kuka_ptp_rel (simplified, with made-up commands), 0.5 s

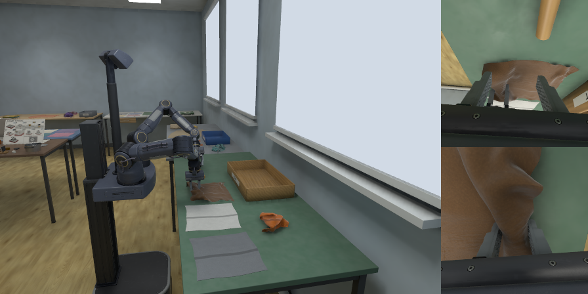R joints 24 67 49 110 -85 65 -15, 420 -90 20, 1 0 -100, -100 -2 -1, 37. L joints 36 43 38 106 -19 40 -80, 453 135 112, 1 -55 -84, 100 2 -1, 65. Torso joints 595. Base. Camera 312 -1622 688, 17 95 -25, 99 -17 0

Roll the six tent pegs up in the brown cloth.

R: GRIP(27.9)
L: PTP_REL {A1 18.31, A2 9.85, A3 8.18, A4 3.47, A5 5.14, A6 -1.20, A7 -16.36}
L: GRIP(70.2)
